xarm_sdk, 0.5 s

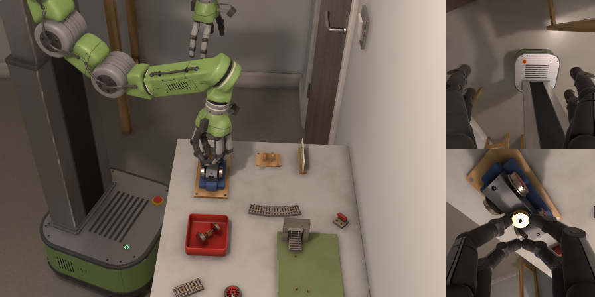R 524 -225 77, -7 -19 -98, 95 -31 0, 18, tips 18 -17 147, 18 17 146, -18 8 143, -18 -6 142. L 350 169 160, 0 0 -100, 0 -100 0, 126, tips 18 74 147, 18 -74 147, -18 -74 147, -18 74 147. Base. Camera 982 -1265 1148, -28 69 -67, 93 38 1
right.set_servo_cartesian([523.5, -225.4, 77.1, -179.8, 11.8, 71.7])
right.set_gripper_position(123)
right.move_thumb(17.9, -16.9, 146.9)
right.move_index(18.4, 17.3, 146.2)
right.move_middle(-18.4, 7.5, 142.6)
right.move_ring(-18.4, -5.9, 142.5)
left.set_servo_cartesian([350.1, 169.0, 160.0, -180.0, 0.1, 0.0])
left.set_gripper_position(850)
left.move_thumb(18.4, 74.0, 146.6)
left.move_index(18.4, -74.1, 146.5)
left.move_middle(-18.4, -74.1, 146.5)
left.move_ring(-18.4, 74.1, 146.5)
base.move(0.0, 0.0, 0.0)

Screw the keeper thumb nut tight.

right.set_servo_cartesian([514.2, -218.1, 78.1, -179.9, 12.1, 28.6])
right.set_gripper_position(24)
right.move_thumb(18.1, -7.1, 143.3)
right.move_index(18.4, 5.2, 141.2)
right.move_middle(-18.4, 5.1, 141.6)
right.move_ring(-18.4, -3.5, 141.5)
left.set_servo_cartesian([350.2, 168.9, 159.9, -180.0, 0.0, 0.0])
base.move(0.1, 0.2, 0.0)
